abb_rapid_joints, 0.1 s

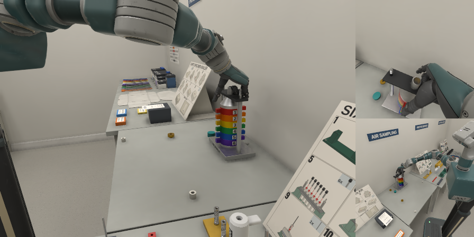R joints 69 68 -83 99 50 -47 80, 610 -307 197, 16 31 -94, 89 -46 0, 71, tips 16 -12 123, 15 105 124, 6 43 75, -10 41 65, -22 39 59. Torso joints 749. Base. Camera -11 -833 388, 56 77 -31, 80 -60 -5
MoveAbsJ [69.2,68.0,-83.0,98.6,49.7,-46.5,80.0], vmax, fine, tool0;
g_MoveTo 71.1;
Set_thumb [15.5,-11.7,123.2];
Set_index [15.1,105.2,123.6];
Set_middle [6.3,43.4,74.5];
Set_ring [-10.2,40.7,65.1];
Set_little [-21.6,38.7,59.5];
Set_torso [749.3];
Set_base [0.0,0.0,0.0];

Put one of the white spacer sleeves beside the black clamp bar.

MoveAbsJ [69.9,68.1,-83.5,98.7,50.0,-46.6,80.0], vmax, fine, tool0;
g_MoveTo 66.0;
Set_thumb [15.5,-5.2,124.2];
Set_index [15.1,98.2,125.1];
Set_middle [6.3,43.5,74.7];
Set_ring [-10.2,39.7,65.8];
Set_little [-21.3,38.6,59.5];
Set_base [-0.1,0.0,0.0];
